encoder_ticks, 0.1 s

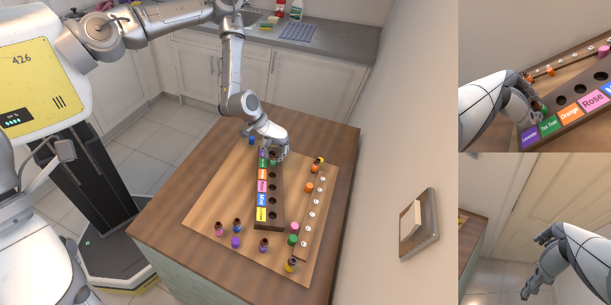R joints 80 37 -47 93 -127 97 -120, 661 -26 326, 0 0 -100, 100 0 0, 104, tips 9 -10 133, 25 112 135, 7 113 135, -11 113 131. L joints 47 96 -90 121 22 -55 119, 515 550 77, 4 1 -100, -73 -69 -4, 15, tips 15 -30 134, 26 -64 136, 7 -60 135, -11 -47 60. Torso joints 818. Base. Camera 843 67 699, -52 44 -73, 64 77 0
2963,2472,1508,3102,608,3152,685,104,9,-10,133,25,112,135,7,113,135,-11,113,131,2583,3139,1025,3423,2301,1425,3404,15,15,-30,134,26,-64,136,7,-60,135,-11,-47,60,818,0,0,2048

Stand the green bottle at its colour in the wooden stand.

2963,2473,1508,3102,608,3152,685,104,9,-10,133,25,112,135,7,113,135,-11,113,131,2575,3131,1025,3416,2291,1426,3412,0,14,-43,131,24,-54,133,7,-57,133,-11,-46,60,818,0,0,2048
